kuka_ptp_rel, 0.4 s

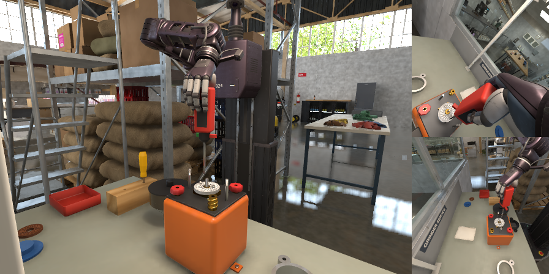R joints 103 -1 -103 93 65 -68 83, 482 174 384, 0 0 -100, 94 34 0, 36, tips 13 12 105, 19 60 106, 3 61 106, -11 60 102, -23 54 92. Torso joints 782. Base. Camera 909 504 409, -78 -60 -18, -61 79 0

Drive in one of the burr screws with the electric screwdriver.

PTP_REL {A1 -1.79, A2 -0.04, A3 -0.88, A4 -2.49, A5 -1.12, A6 1.59, A7 -1.62}
GRIP(21.0)
SET_thumb({thumb_x -4.1, thumb_y -25.1, thumb_z 14.6})
SET_index({index_x 0.3, index_y 14.2, index_z 6.5})
SET_middle({middle_x -0.2, middle_y 7.3, middle_z 2.6})
SET_ring({ring_x 0.4, ring_y 3.7, ring_z 1.6})
